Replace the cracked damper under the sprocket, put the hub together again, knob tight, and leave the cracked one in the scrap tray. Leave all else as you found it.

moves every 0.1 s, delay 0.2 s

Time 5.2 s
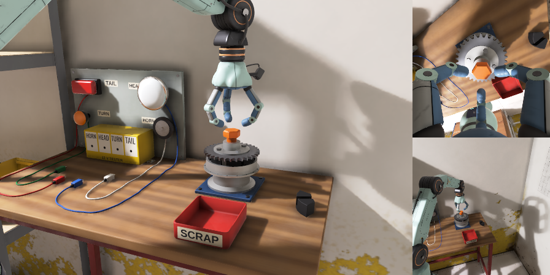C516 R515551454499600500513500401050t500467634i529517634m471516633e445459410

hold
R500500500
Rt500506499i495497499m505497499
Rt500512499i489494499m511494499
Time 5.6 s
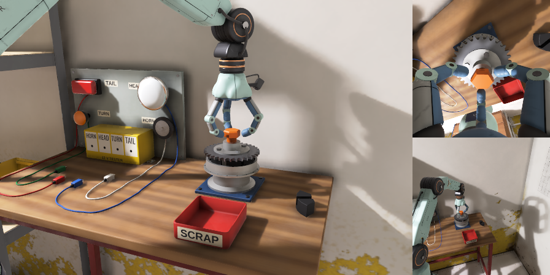C516 R515556454499600500513500401050t500467634i529517634m471516633e446460410

hold
Rt500508499i490494499m509495499
Rt500501499i498499499m501499499
Rt500508495i489493492m511494493
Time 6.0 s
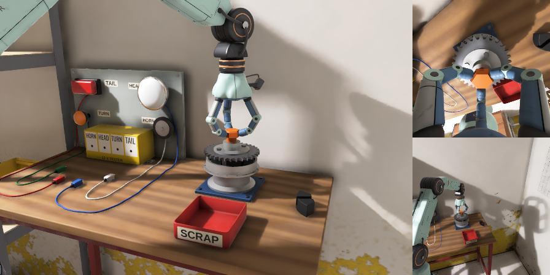C516 R515556454500600500513500401033t500477634i522513634m479512633e446460410

Rt500516490i480488484m520489485
Rt500521486i474485477m526486478
Rt500519487i475486479m525486480
hold
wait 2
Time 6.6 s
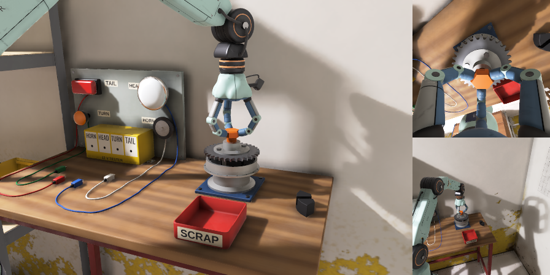C516 R515556454499600500513500401030t500479632i521512632m480512632e446460410

hold
hold
R500498500
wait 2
R500498500500475500500
R500498500500451500500
R500498500500442500500
R501498500500440500500
R501498500500441500500
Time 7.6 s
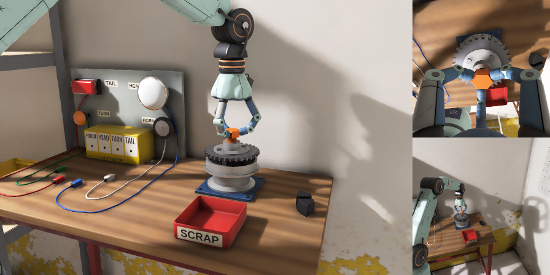C516 R515556454499600500565501424030t500478632i521512632m479512632e446460410

R501497501500440500500
R501497501500441500500
R501497501500441500500
R501497501500441500500
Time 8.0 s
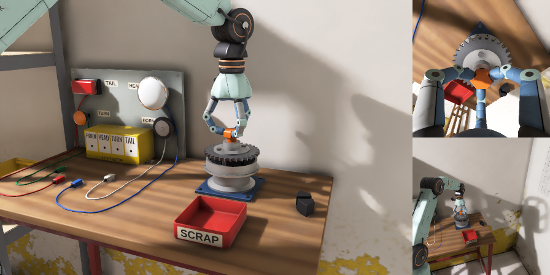C516 R515556454499600500600501491030t500478633i521512632m479512632e446460410

R501497502500441500500
R501497502500440500500
R501497502500441500500
R500497502500441500500
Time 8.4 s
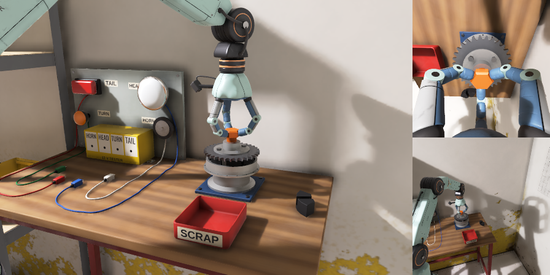C516 R515556453499600500571501571030t500478633i521512632m479511632e446460410

R500496502500442500500
R500496503500441500500
R500496503500440501500
R499496502500440501500
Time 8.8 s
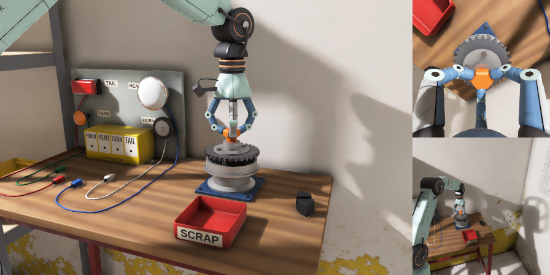C516 R515556453500600499480501598030t500478633i521512632m480511632e446460410

R499496502501441500500
R499496502501441500500
R499496502500441501500
R499496502499440501500
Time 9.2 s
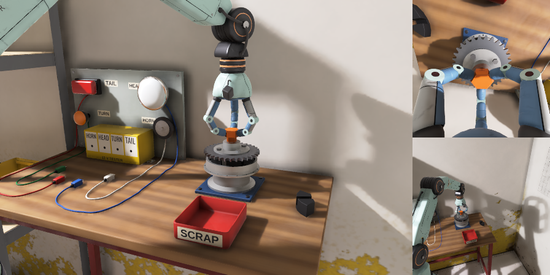C516 R516556453500600500412500547030t500478633i521512632m480511632e446460410

R498495501500445500500
R498495501500466500500
R499496501500487500500
hold
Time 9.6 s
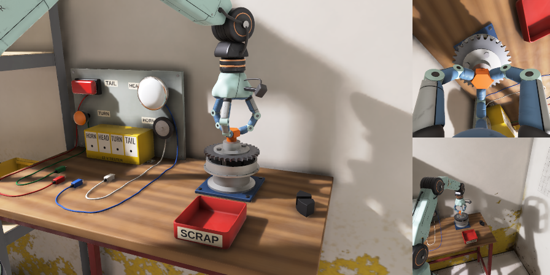C516 R516556454500600500403500476030t500478633i521512633m480512632e446460410

hold
Rt500515490i480489486m520489486
Rt500505497i492496496m508496496
R499497501t500499500i501500500m499500500
R499498501500505500500t500497500i502501500m497501500
R499499500500525500500t500495500i504502500m496502500
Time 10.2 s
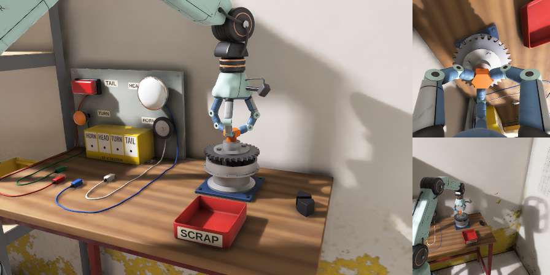C516 R515555454500600500404500473031t500478633i522512633m480512633e446460410

R499499500500547500500t500492499i505504499m493504499
R499500500500557500500t500492499i505504499m495503500
R500501500500558500500t500496499i503502499m497502500
R500501500500560500500i500500499
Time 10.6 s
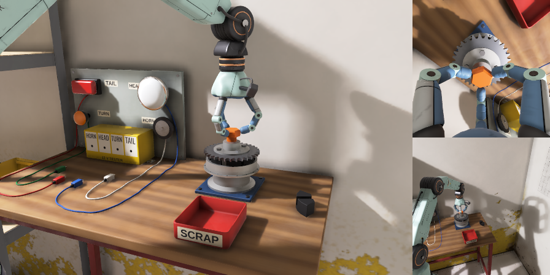C516 R515555454500600500402500519043t500471633i526515633m475514633e446460410

R500500499500560500500t500501500i499499500
R500500499500560500500
R500500500500560500500
R500500500500559500500
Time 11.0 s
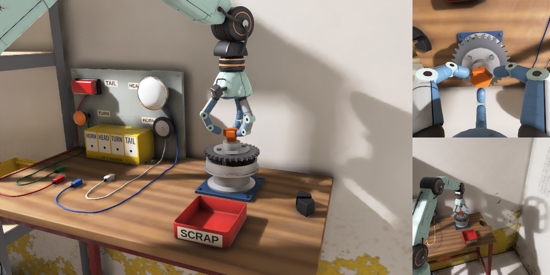C516 R515555454500600500453500588047t500468632i528516632m473515633e446460410

R500500500500558500500
R500500500500560499500
R500500500500560499500
R500500500500559500500
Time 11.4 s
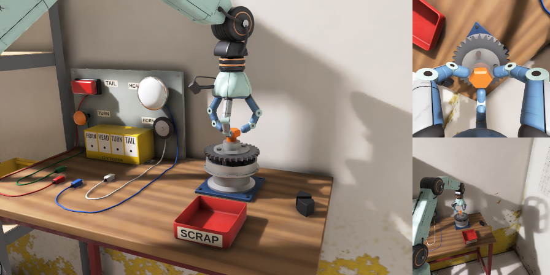C516 R515555454500600500548500588047t500469632i527515633m473515633e446460410

R500500500500558500500
R500500500500559500500
R500500500501560499500
R500500500500560499500
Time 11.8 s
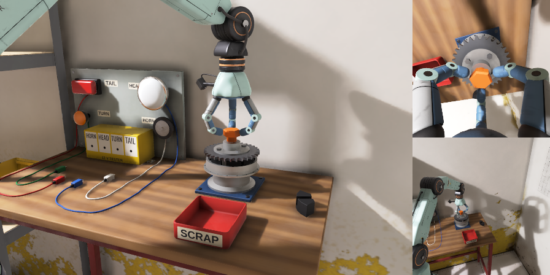C516 R515555454500600500595501530047t500469632i527515633m473515633e446460410

R500500500500559500500
R500500500500559500500
R500500499500560499500
R500500500500559499500
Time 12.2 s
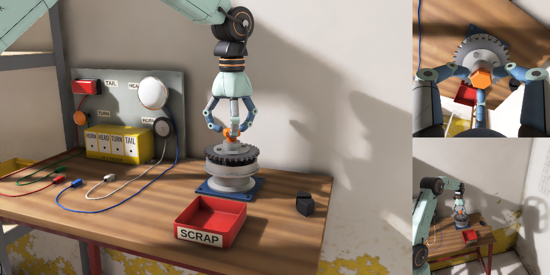C516 R515555454499600500583500445047t500469632i527515633m473515633e446460410

R500500500501558499500t500505500i495497500m505497500
R500500500501559500500t500511500i489494500m510494500
R500500500500555500500m511494500
R500501500500535500500t500505500i498499500m505498500
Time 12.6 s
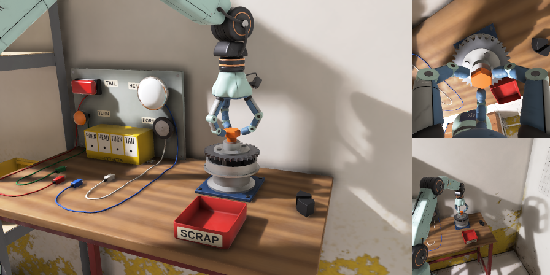C516 R515555454500600500510500400042t500471632i525514633m475514633e446460410

R499501500500509500500t500502498i494498496m505497496
R500501500500477500500t500509493i484492488m514491488
R500501500499453500500t500516489i475487480m522486481
R500499500500442500500t500518488i475486479m524486480
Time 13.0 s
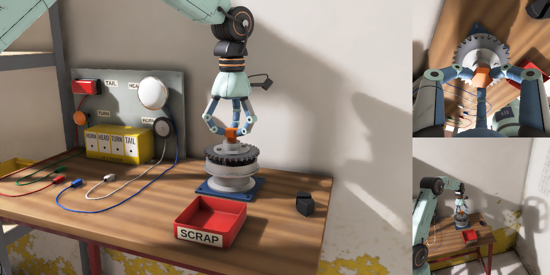C516 R515555454500600500474500403033t500476633i522512633m480512633e446460410

R500499500500441500500t500518489i475486480
R500499500500440500500
R501498501500440500500i474487480m522485481
R501498501499440500500
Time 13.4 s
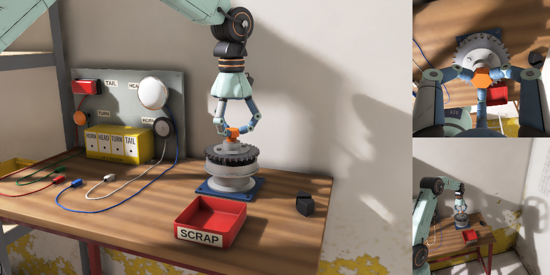C516 R515555453500600500554500416031t500477632i522511632m481513632e446460410

R500498501499441500500
R500498501500440500500
R500498501500441500500
R500498501500441500500
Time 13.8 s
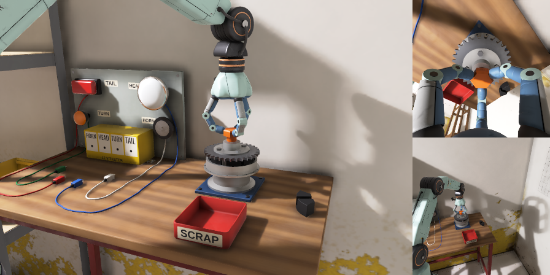C516 R515555453500600500600500501031t500477632i522511632m481513632e446460410

R500498502499440500500
R499498502499441500500i473488480m522484481
R499498501500441500500
R499497501500441501500
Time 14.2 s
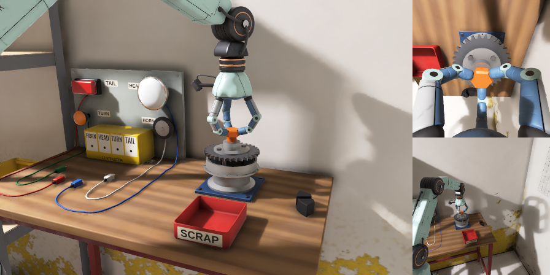C516 R515555453500600500571500570031t500477632i522511632m481513632e446460410

R499497501500441500500
R499497501500440500500
R499497501500441500500
R499497501500441500500
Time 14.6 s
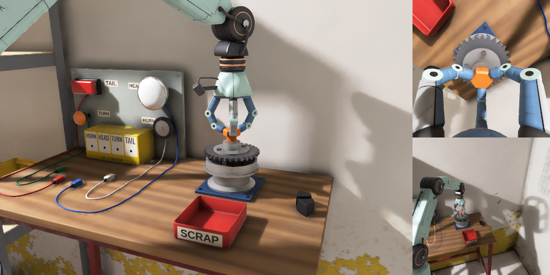C516 R515555453500600500480500598031t500477632i522511632m480512632e446460410

R499497500500441500500
R499497500500441500500
R499497500500441501500t500518488i473489479m522483480
R499497500500441501500
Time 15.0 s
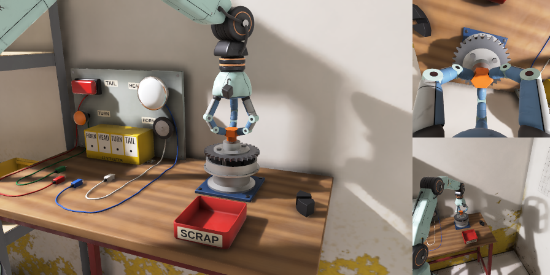C516 R515555454500600500417500556031t500477632i522511632m480512632e446460410

R499497500500444500500
R499497500500464500500
hold
hold
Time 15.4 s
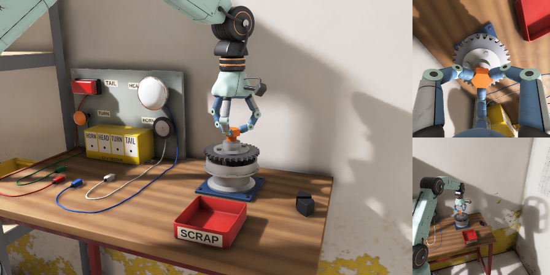C516 R515555454500600500402500478031t500476632i521511633m480512632e446460410

hold
Rt500510494i485494491m512490491
R499498500t500500499i499500500m501500500
Rt500498500i502501500m498501500
R500499500500504500500t500496500i504502500m496502500
R500500500500524500500t500493500i505504499m493504499
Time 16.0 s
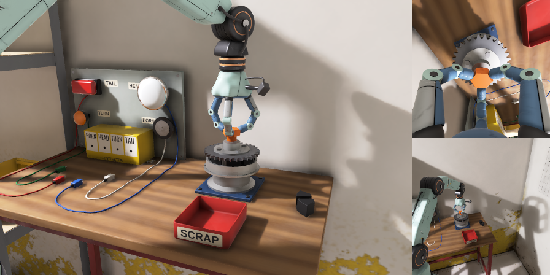C516 R515555454499600500404500474032t500476632i522511633m480512633e446460410

R500501500500546500500m494503500
R500501500500558500500t500496500m496502500
R500501500500560500500t500499500i501501500
R500500500500559500500i500501500
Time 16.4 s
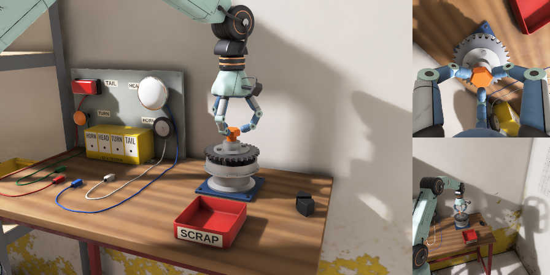C516 R515554454500600500400500508044t500470632i526514632m474515632e446460410

R500500500500559500500
R500500500500559500500
R500500500500559500500
R500500500500559500500
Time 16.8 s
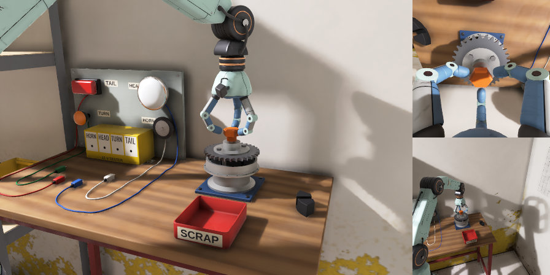C516 R515555454500600500443499582047t500468632i527515632m473516632e446460410

R500500500500560500500
R500500500500559500500
R500500500500559500500
R500500500500559500500
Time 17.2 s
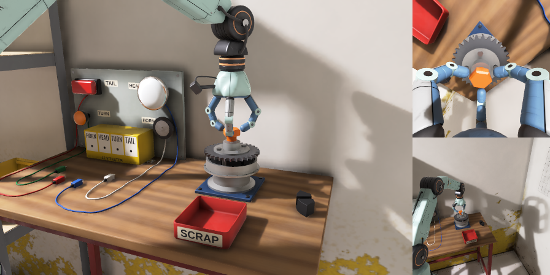C516 R515555454500600500528500596047t500468632i527516632m473516632e446460410

R500500500500559500500
R500500500500560500500
R500500500500560499500
R500500500500560499500
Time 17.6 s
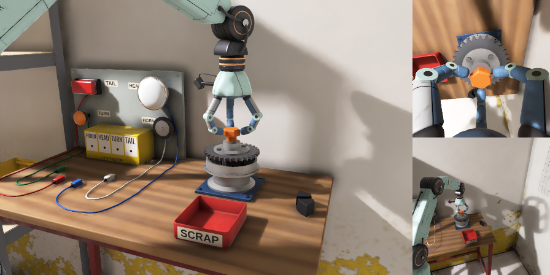C516 R515555454499600500592500540047t500468632i527516632m473516632e446460410

R500500500500559500500
R500500500500559500500
R500501500500559500500
R500500500500559499500
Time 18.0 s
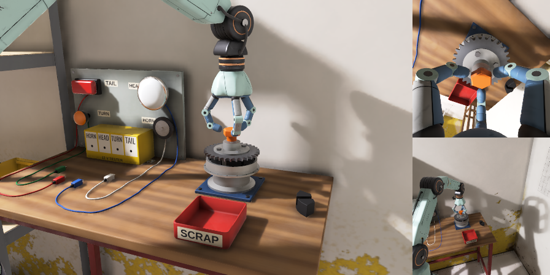C516 R515555454499600500583500444047t500468632i527516632m473516632e446460410

R500500499500560499500t500505500i495497500m505497500
R500500500500559499500t500511500i490494500m510494500
R500500500500555500500i490494500m510494500
R500500500500535500500t500501500i499499499m501499499
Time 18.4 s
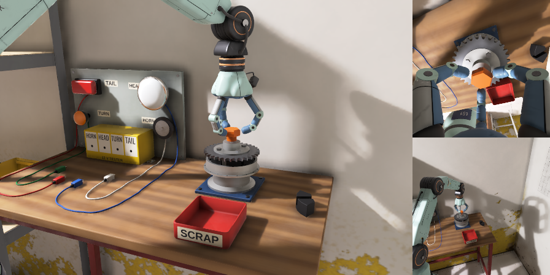C516 R515555454500600500521500402045t500469632i527515632m474515633e446460410

R500500500500509500500t500506495i490495492m509494492
R500501500500478500500t500514490i480490484m518489484
R500500500500453500500t500518488i476488481m523487481
R500499500500442500500
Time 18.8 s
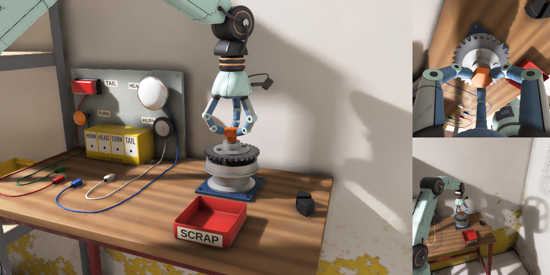C516 R515555454500600500470500405034t500475632i522512632m479513632e446460410

R500498500500440500500m521486483
R500498500500440501500t500516490
R500498500500440501500
R500498501500440500500
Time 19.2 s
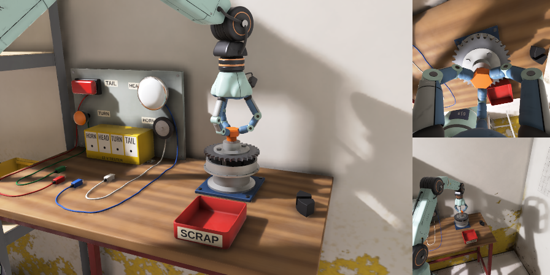C516 R515555454500600500545500411032t500477631i523511631m481513631e446460410

R500498501500441500500
R500498501500441500500
R500498501500440500500
R500498501499441500500i476490482m520485483
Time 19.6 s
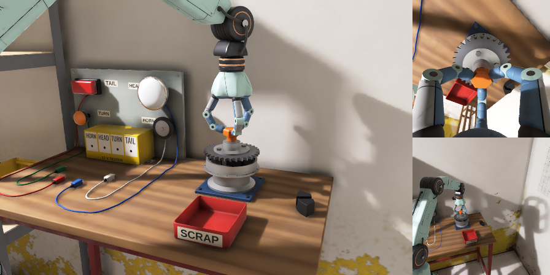C516 R515555453500600500598500478032t500477632i522511631m481513631e446460410

R500498501499441500500
R500497501500441500500
R499497501500441500500
R499497501500440500500
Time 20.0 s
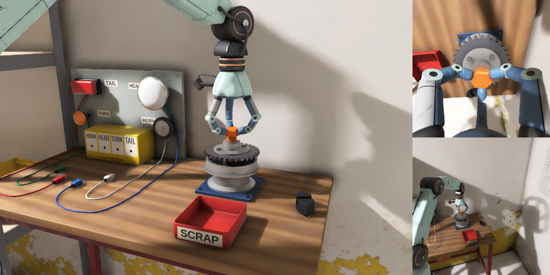C516 R515555453500600500578500562032t500476632i522511631m480513631e446460410

R499497501500441501500t500517489i475491483m520485483
R499497501500440501500
R499497501500440500500
R499497501500441500500
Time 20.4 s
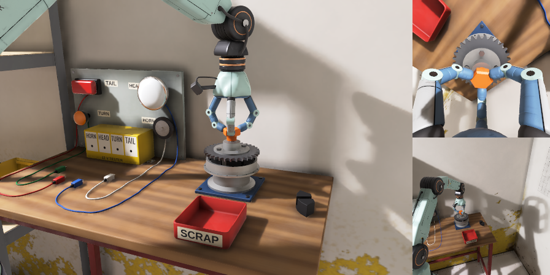C516 R515555453500600500502500600032t500476632i522511631m480513631e446460410

R499497501500441500500
R499497500500441500500
R499497500500441500500
R499496500500440500500
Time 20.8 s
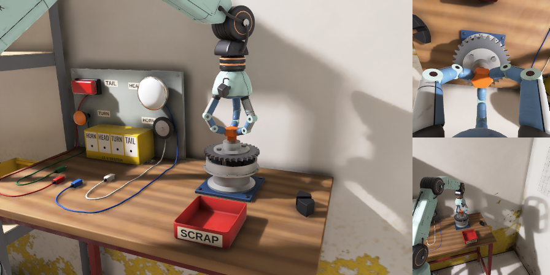C516 R515555454499600500424500565032t500476632i522511632m480513632e446460410

R499496500500444500500
R499497500500464500500
Rt500517488i475492482m520484483
hold
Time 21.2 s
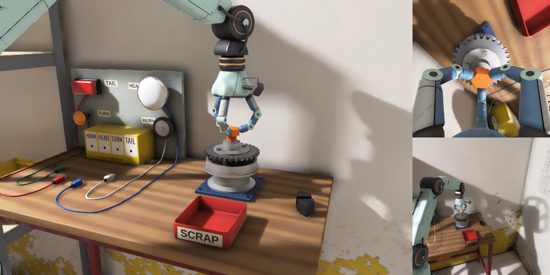C516 R515555454500600500401500484032t500476632i522511632m480513632e446460410

hold
R497482500
R491471500
R475481501i479487482m521489482
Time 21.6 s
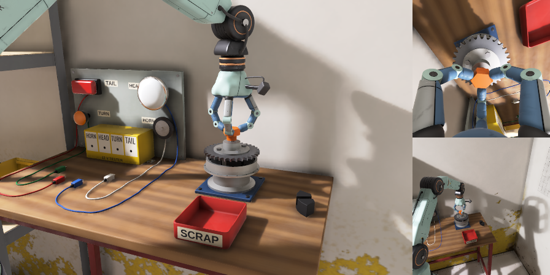C516 R515555454500600500404500473032t500476632i522511632m480513632e446460410

R459508501t500509499i493492498m511497497
R455523501t500493510i511503512m493508511
R471517501t500494507i505500507m499504506
R490506500t500491506i511504507m492507507
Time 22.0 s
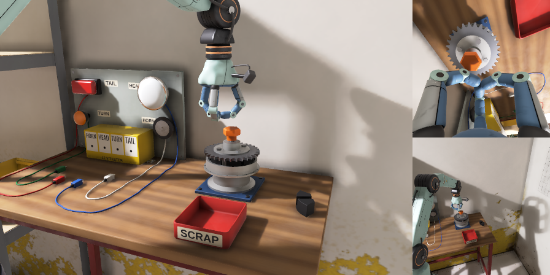C516 R505549454500600500404500474001t500490623i504506622m492501623e439453408

hold
Rt500498502
hold
R500497500500502500500t500492501i507504501m493505501
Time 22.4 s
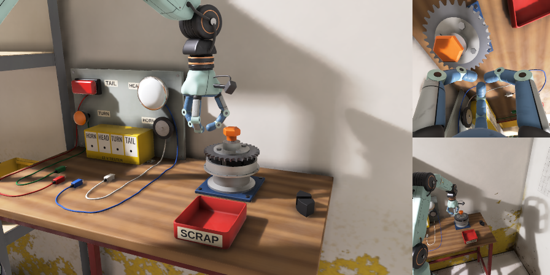C516 R498554454500600500404500474016t500483632i513508631m487507631e435450407

R501487500500507500500t500485501i513508502m487508501
R502480500500516500500
R503485499500532500500
R505495500500545500500
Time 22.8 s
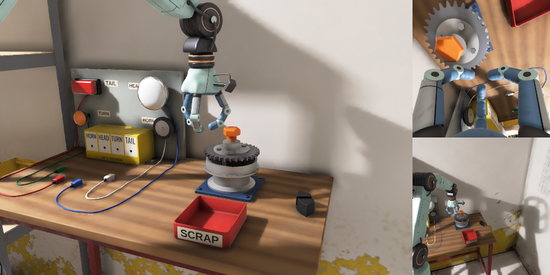C516 R498552454500600500402500478032t500475633i520512633m480512633e435450407

R507500500500552500500
R506500500500555500500
R506499500500556500500
R506499500500555499500
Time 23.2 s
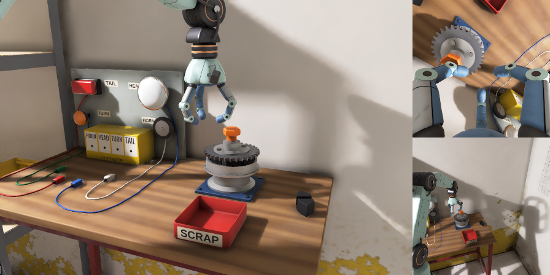C516 R500548454500600500412500547050t500467634i528517634m472516634e435450407

R506500500500555499500
R507500500500556500500
R507500500501556500500
R507500500501556499500
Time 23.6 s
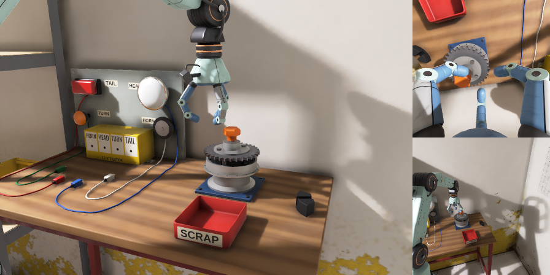C516 R503547454500600500466500594050t500467634i528517634m472516634e436451407

R506499500500556500500
R506499500500556500500
R507499500500556500500
R506500499500555499500
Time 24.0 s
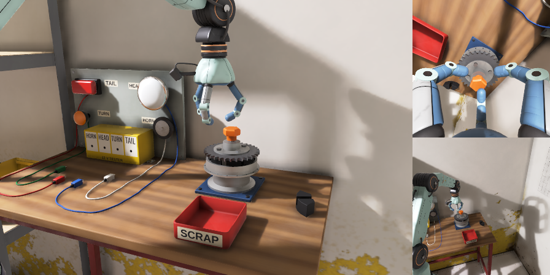C516 R506547454500600500556500583050t500467634i528517634m472516634e439453408

R506500500500556499500
R506499500501556499500
R507499500501556500500
R507499500501556500500
